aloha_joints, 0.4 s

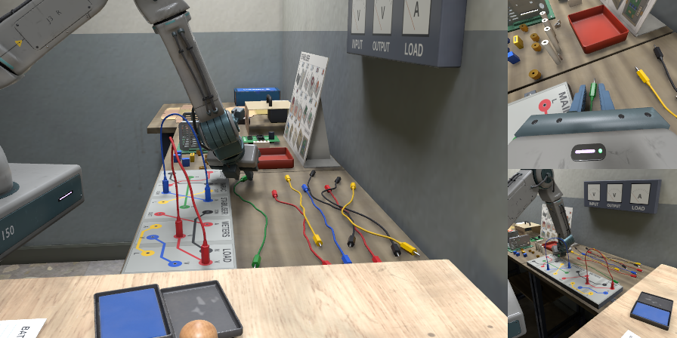R joints -21 46 5 112 101 38 27, 505 367 17, 10 76 -64, 99 -12 0, 23. Torso joints 535. Base. Camera 695 -800 354, -13 96 -26, 99 14 -1
[-0.363, 0.810, 0.091, 1.951, 1.761, 0.670, 0.474, 0.21, 0.535, 0.000, 0.000, 0.000]

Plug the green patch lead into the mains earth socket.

[-0.363, 0.818, 0.091, 1.947, 1.766, 0.670, 0.467, 0.04, 0.535, 0.000, 0.000, 0.000]
